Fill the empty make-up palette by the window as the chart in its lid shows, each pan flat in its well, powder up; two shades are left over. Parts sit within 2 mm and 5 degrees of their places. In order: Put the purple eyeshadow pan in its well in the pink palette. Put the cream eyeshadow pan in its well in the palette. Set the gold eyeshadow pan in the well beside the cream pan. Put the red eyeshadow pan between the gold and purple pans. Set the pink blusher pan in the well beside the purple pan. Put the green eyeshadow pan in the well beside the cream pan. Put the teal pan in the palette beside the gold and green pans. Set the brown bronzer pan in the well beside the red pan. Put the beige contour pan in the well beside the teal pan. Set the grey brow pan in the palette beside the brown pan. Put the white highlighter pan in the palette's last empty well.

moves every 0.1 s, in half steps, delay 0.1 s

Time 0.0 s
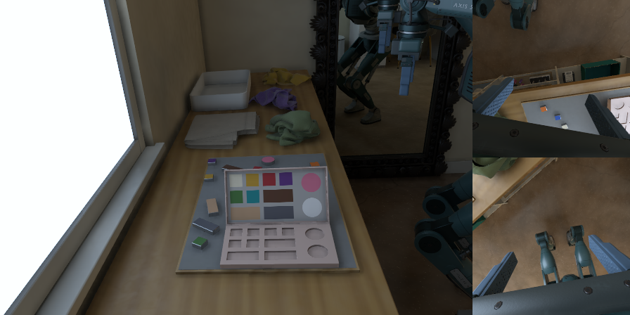C527 R623576591500600500546500589110e686534629 L605580495500600500455500411110e661539447

hold
B501501499
B503505498
B506509496
B510514493
B514519491
B517523489
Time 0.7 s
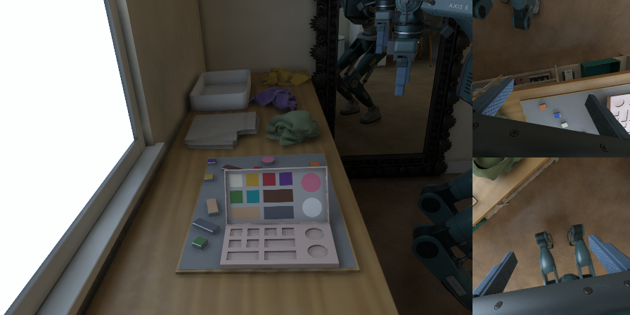C527 R620576590500600500547500588110e684534628 L602580495500600500454500411110e656539445

B519527487
B521530485
B523533484
B525535483
B527537481
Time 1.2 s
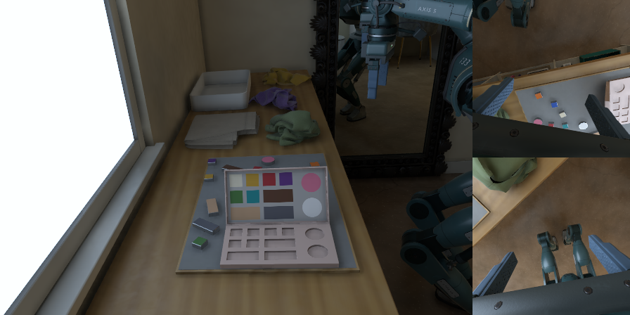C527 R607576587500600500551500586110e672534622 L583580493500600500450500413110e636539441

B528538481
B528539481
B528539481
B528538481
B527537481
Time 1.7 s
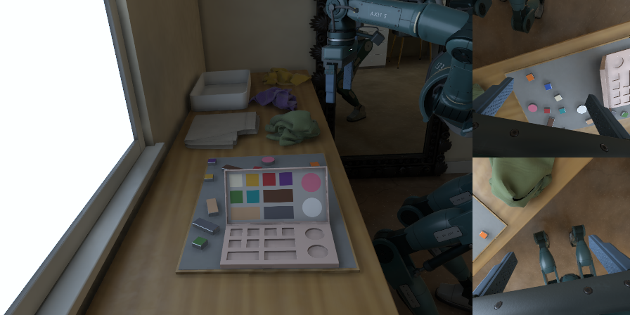C527 R587576583500600500557500582110e655534614 L558580491500600500444500417110e607539436

B526535482
B524534483
B522531485
B519527487
B517523489
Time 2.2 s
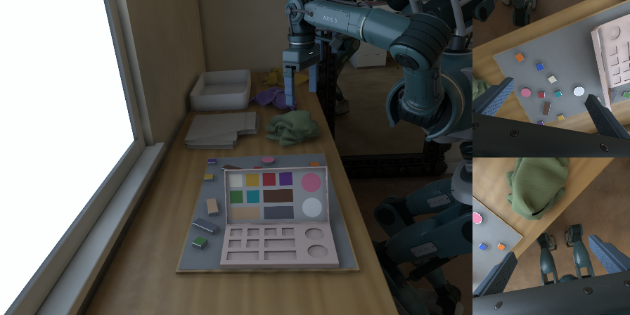C527 R570576582500600500562500579110e639534608 L535580491500600500439500421110e580539433

B514519491
B511515493
B507510495
B504506497
hold
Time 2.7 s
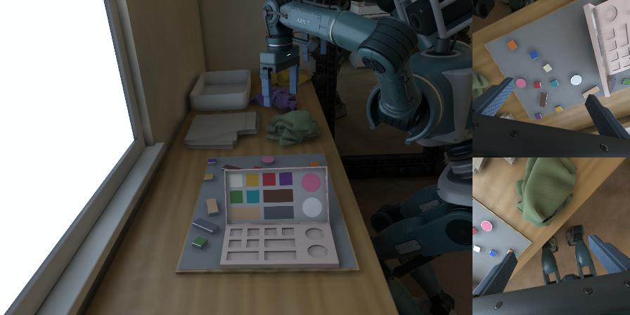C527 R561576581500600500564500577110e631534605 L523580492500600500436500423110e566539432

hold
hold
hold
hold
L500500500500500500460
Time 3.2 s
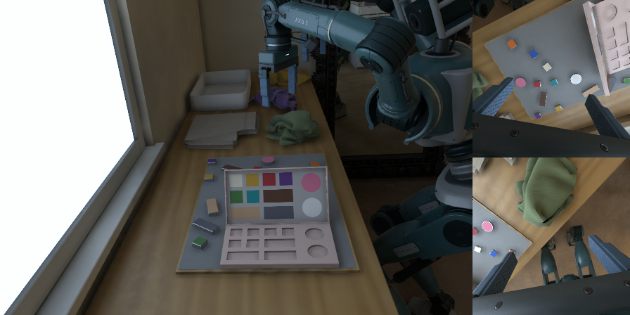C527 R560576581500600500564500576110e631534605 L522580492500600500436500423110e565539432

L500500500500500500460
L500500500500500500460
L500500500500500500461
hold
hold
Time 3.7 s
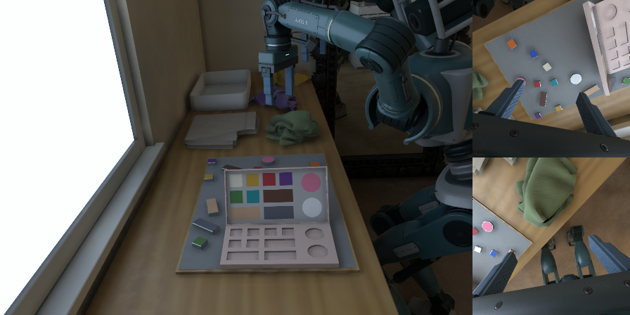C527 R560576581500600500564500576110e631534605 L522580492500600500436500423076e565539432

hold
hold
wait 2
L498500498
L494500490502498500500
L489500485506498499500
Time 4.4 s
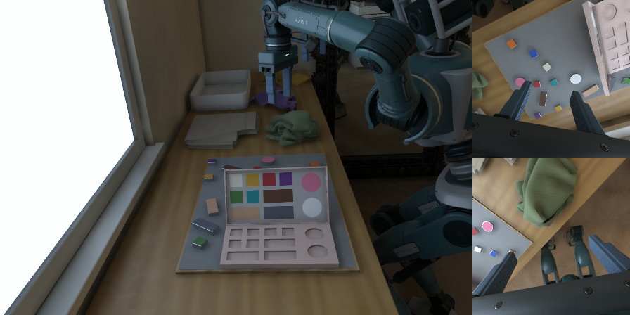C527 R560576581500600500564500576110e631534605 L522580492500600500436500423060e565539432

L486500478508498500500
L483502474510498500500e505522477
L480502469512498501500e506528473
L477506466514498501500e505536468
L475510464516498500500e502544466
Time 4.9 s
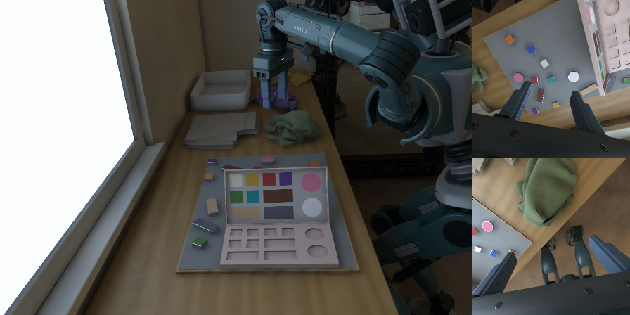C527 R560576581500600500564500576110e631534605 L518580485500600510438507422060e566544427

L474514461518498500500
L472520463518500500500
L469526466520502501500
L468532470521504499500e485566474
L468538478521506499500e478572479
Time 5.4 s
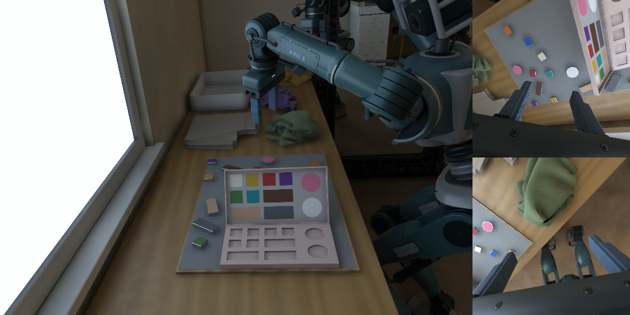C527 R560576581500600500564500576110e631534605 L510585476500596528438521425060e565558418

L466542488519508498500e472570488
L466544498516512500500e468570495
L465546509516516500500e462566504
L463544520516518502500e459564511
L462542532514520503500e452558520
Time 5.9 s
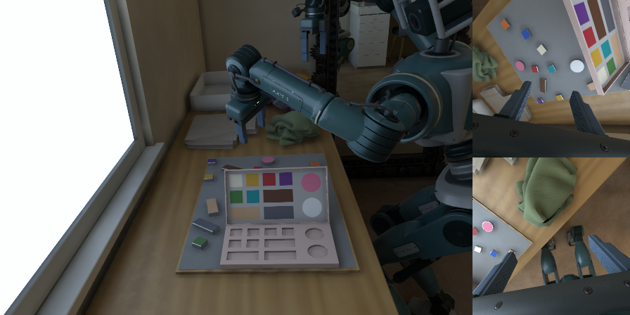C527 R560576581500600500564500576110e631534605 L501596474505590543431534436060e558576415

L465536545509524504500e449550527
L467530554506526508500e447536535
L468522560504526509500
L469514565502526511500e446520549
Re500498502 L470506569497528512500e447506554
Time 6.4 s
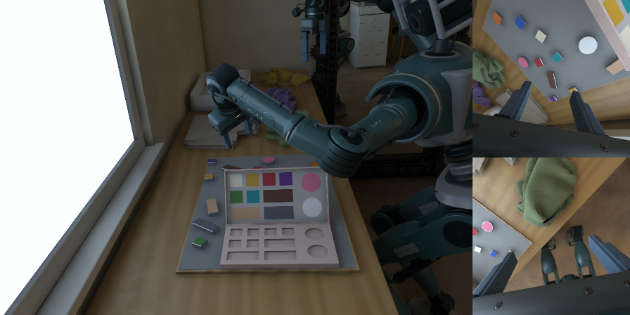C527 R560576581500600500564500576110e631534605 L492604487510587548417534456060e545588423

L473498572495530513500e452492559
L477490581492534517500e448480566
L482488586488534516500e451468571
L491490578484530515500e460460567
L496486573480528514500e466452568
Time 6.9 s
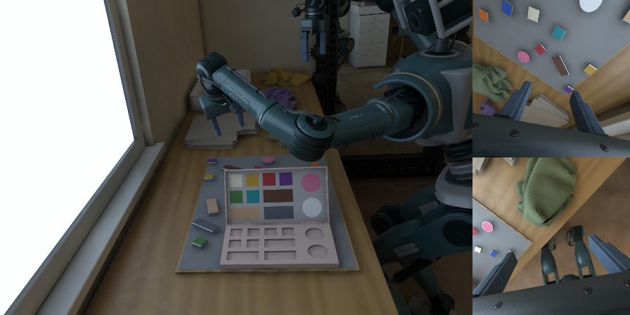C527 R560576581500600500565500576110e631534605 L486603507512591539405522479060e532586439

L501486568479526512500e472450568
L501486558477522509500e481448565
L502486548477520509500e489450559
L503484540479516512500e494450552
L503484533481514512500e498454547
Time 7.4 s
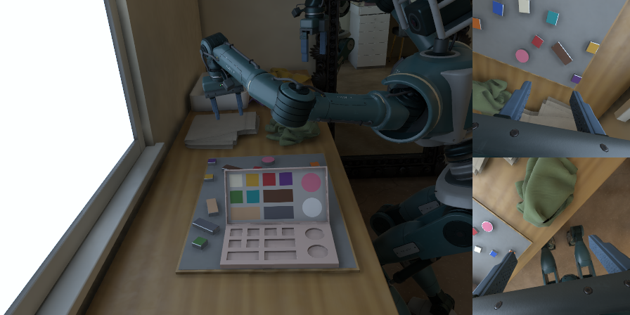C527 R560576581500600500564500576110e631534605 L487600523509598518401510497060e525573456

L501482525481510510500e500458545
L500482518484508509500e504464536
L499484514488506508500e506468528
L500486510490506506500e505474522
L499490506493504505500e505482515
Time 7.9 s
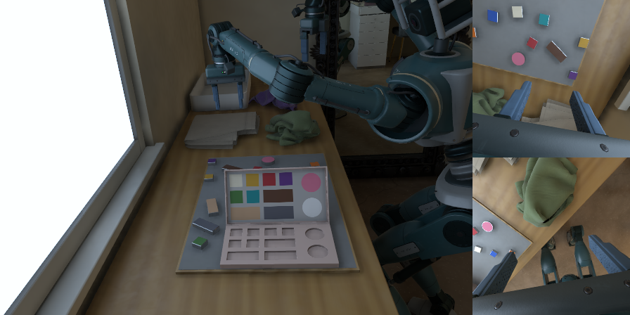C527 R560576581500600500564500576110e631534605 L487595528502600503400502504060e526562466

L500494502495502503500
L500498502498500502500
hold
hold
hold
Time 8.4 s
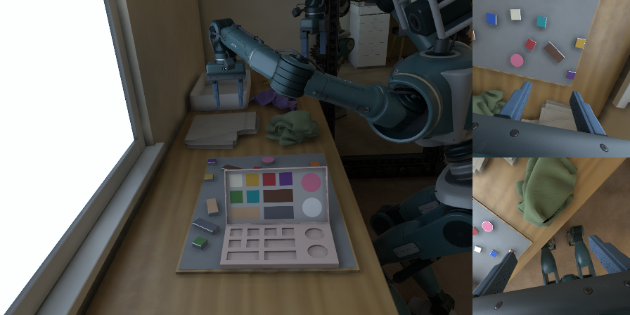C527 R560576581500600500564500576110e631534605 L487594529500600500400500506060e526560469

L491516502500500500484
L482536508
L468562513
L461578518
L457586519e488526526
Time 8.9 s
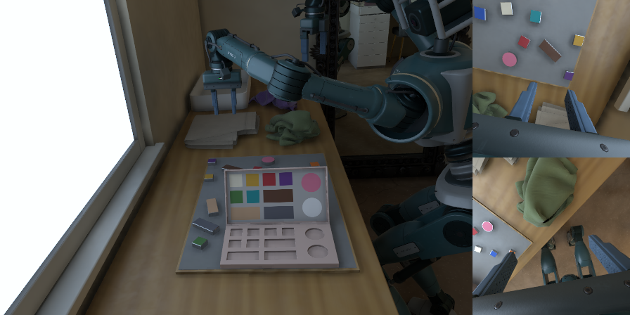C527 R560576581500600500564500576110e631534605 L482603531500600500400500505044e525562471

L455588518
L455588518
L457588519
L461586518
L468582515
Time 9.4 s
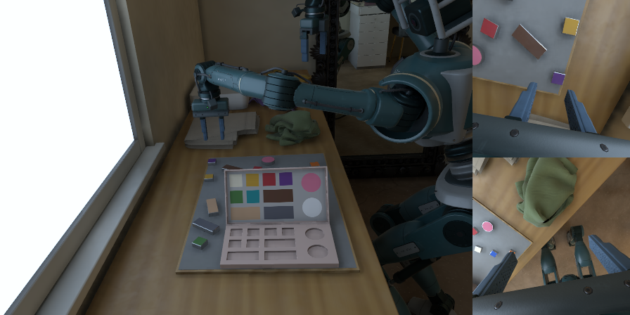C527 R560576581500600500564500576110e631534605 L471626536501600500400501505044e521571480

L479564510
L488542506
L496518501
hold
hold
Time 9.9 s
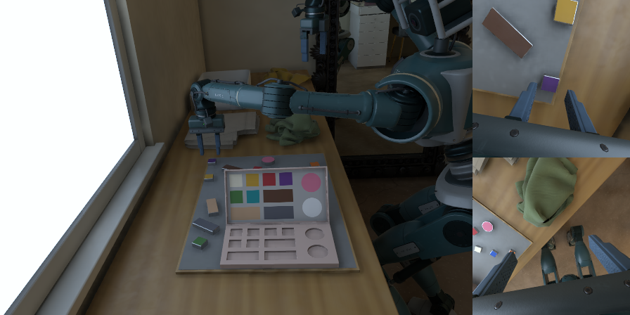C527 R560576581500600500564500576110e631534605 L467638538500600500400500505044e520579485

hold
hold
L502514498
L504528499500502500500e498504498
L502534498
L502526498
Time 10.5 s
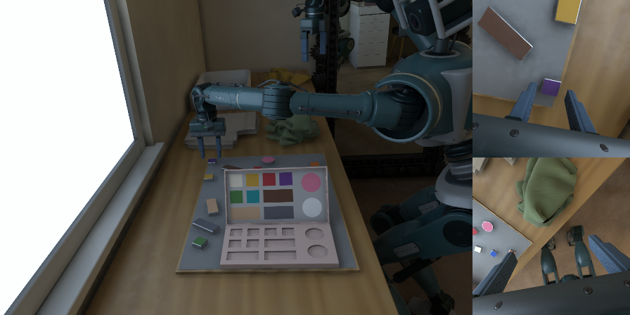C527 R560576581500600500564500576110e631534605 L467642537500600500400500506044e520580485

L502518500
L500510500
hold
L500502500
L500500500500500500481
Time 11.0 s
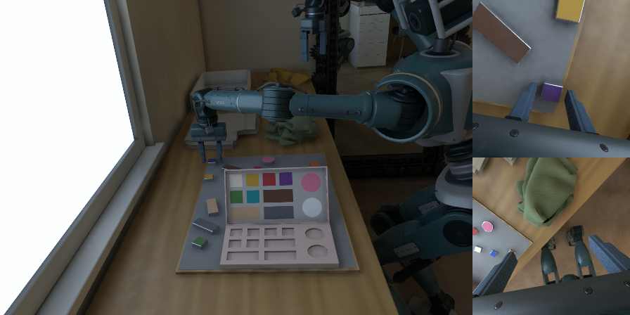C527 R560576581500600500564500576110e631534605 L467645537500600500400500506044e519581485

hold
hold
L500500500
L500498500
L500486500
L499472496
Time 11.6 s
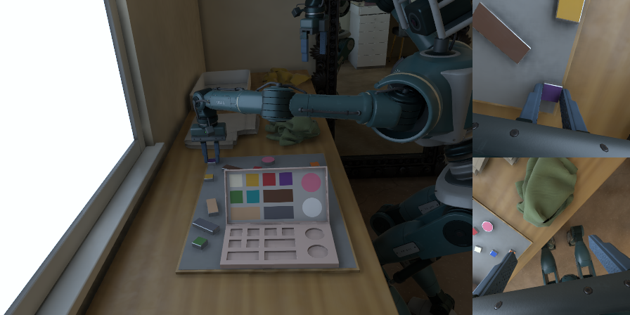C527 R560576581500600500564500576110e631534605 L467645537500600500400500506028e519581485

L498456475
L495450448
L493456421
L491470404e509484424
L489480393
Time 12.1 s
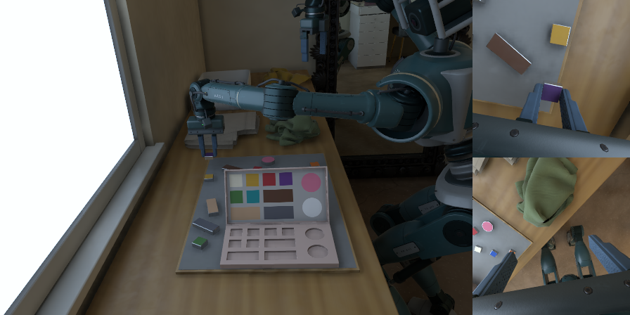C527 R560576581500600500564500576110e631534605 L466635528500600500400500506028e520577476

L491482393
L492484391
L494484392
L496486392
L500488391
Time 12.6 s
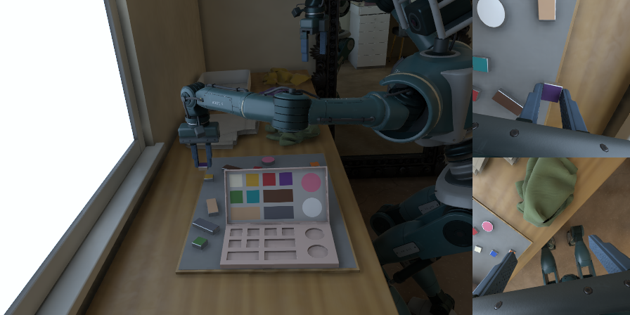C527 R560576581500600500564500576110e631534605 L464630500500600500400500506028e525577455

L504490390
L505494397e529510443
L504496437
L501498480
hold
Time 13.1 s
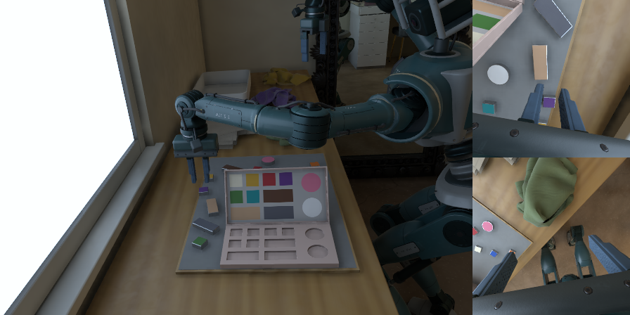C527 R560576581500600500564500576110e631534605 L465628475500600501400500506025e531580440

L500500502500500500519
L499504514500498500500
L497510532498494500500
L495516548498490500500
L496520552500488500500
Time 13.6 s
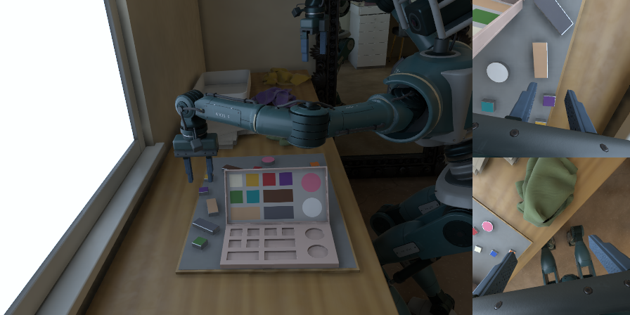C527 R560576581500600500564500576110e631534605 L465629478500600500400500504044e530579442

L496526552500488500500
L495530550500488500500
L495532538500488500500
L497530522502490500500
L500520508
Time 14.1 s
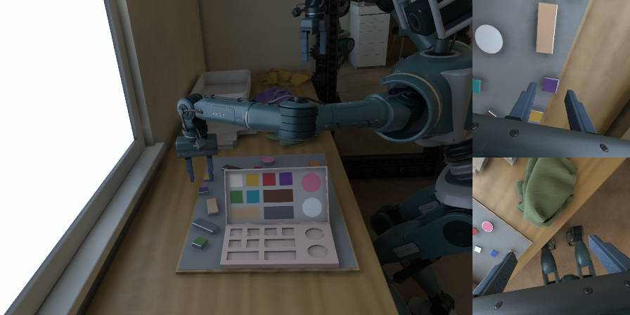C527 R560576581500600500564500576110e631534605 L463636490500600499400500493044e526579450

L500508502
hold
hold
L500514500
L502526500
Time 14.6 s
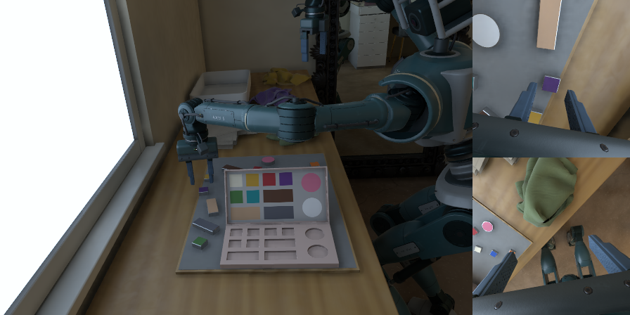C527 R560576581500600500564500576110e631534605 L463639491500600500400500491044e526580451

L502532498
L500526498
L500518500
L500510500
hold
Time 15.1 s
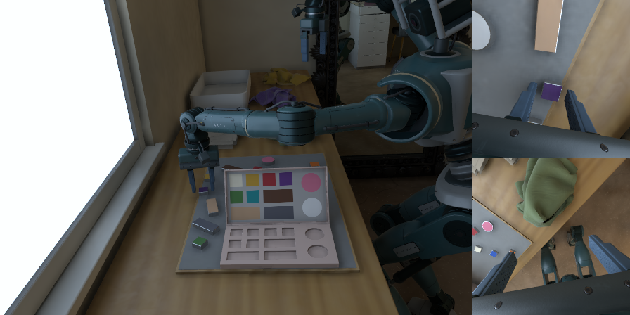C527 R560576581500600500564500576110e631534605 L463645491500600500400500491044e526582451

L500502500
L500500500500500500481
hold
L500500500
hold
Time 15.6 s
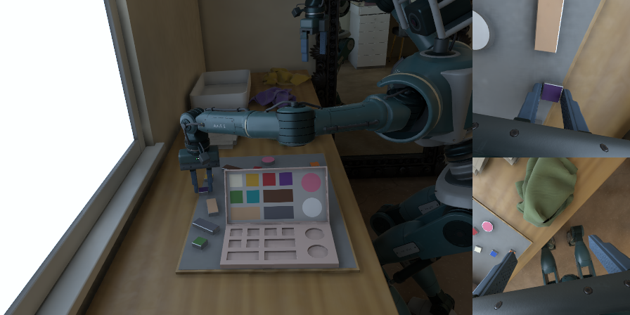C527 R560576581500600500564500576110e631534605 L463645491500600500400500491028e526583451

L500498500
L500486500
L499472496e502486498
L499456477e509484486
L497448450500504500500e514490473
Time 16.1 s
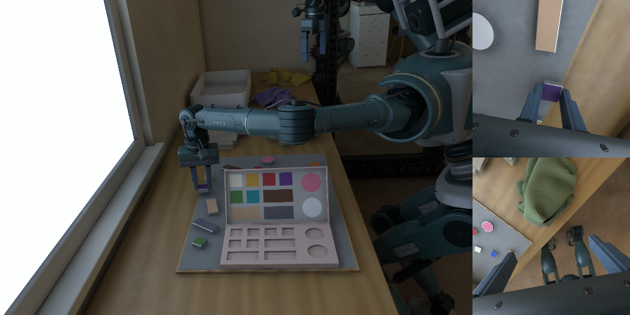C527 R560576581500600500564500576110e631534605 L463642491500600500400500491028e526581450

L495460421500506500500e521498460
L496476401498508500500
L498484391498508500500
L502480390500510500500
L514478392500510500500
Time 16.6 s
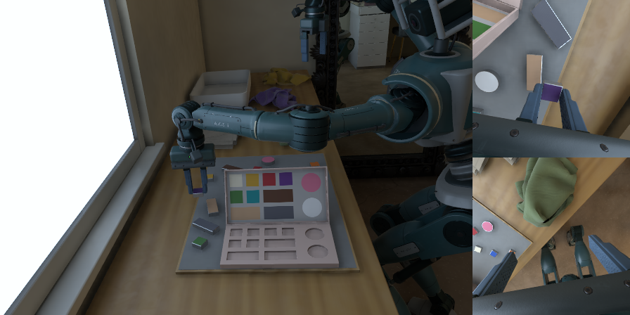C527 R560576581500600500564500576110e631534605 L463633468500600500400500498028e531581441

L533480401498510500500
L558484417
L581490432500504500500
L595498450500504500500
L601504461
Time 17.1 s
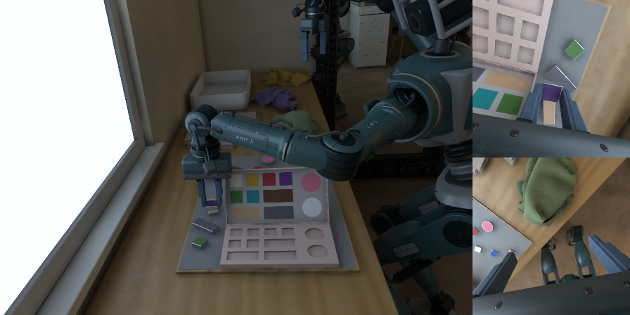C527 R560576581500600500564500576110e631534605 L477630446500600500400499504028e544590424

L605510471
L608514475500502498500e586546456
L609518482e594520456
L606522485e600502459
L599526488e598488465
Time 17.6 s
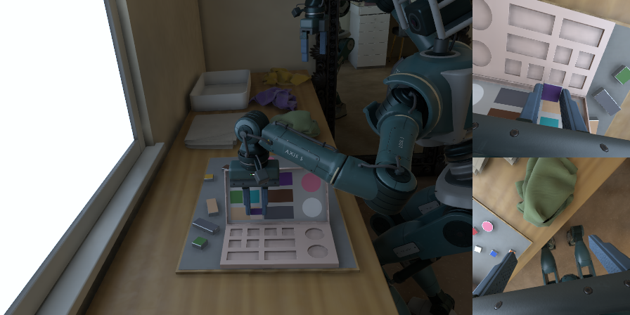C527 R560576581500600500564500576110e631534605 L504633438499600500400499506028e566603411

L584528492500502498500e586480474
L557528494e563484484
L529522498e535486491
L510514500
L504506501
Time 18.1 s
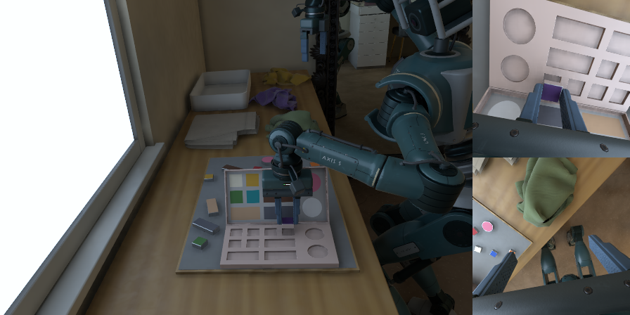C527 R560576581500600500564500576110e631534605 L519639437500600499400500507028e585600405

hold
hold
L499502496
L497504493502498500500e504490499
L497508495e507484497
L498512498e502480498
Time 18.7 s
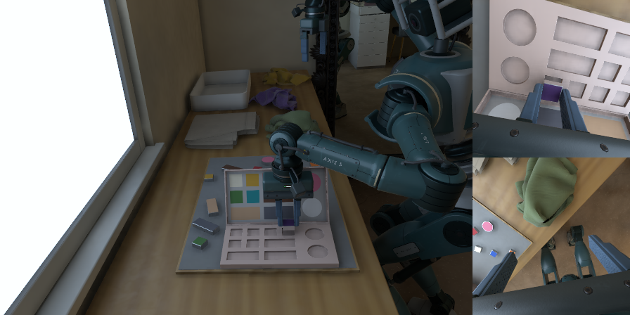C527 R560576581500600500564500577110e631534605 L519640436500600500400500506028e586599405

L500516500e500490500
L500514500
L500512500
L502512500
hold
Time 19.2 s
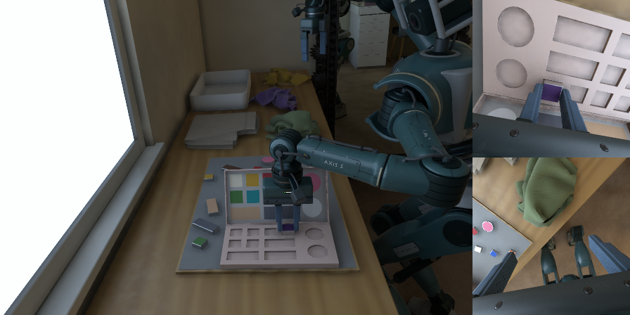C527 R560576581500600500564500576110e631534605 L519643436500600500400500506028e587597405

L500502500
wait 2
L500502500500500500504
hold
L500494500
L500480500
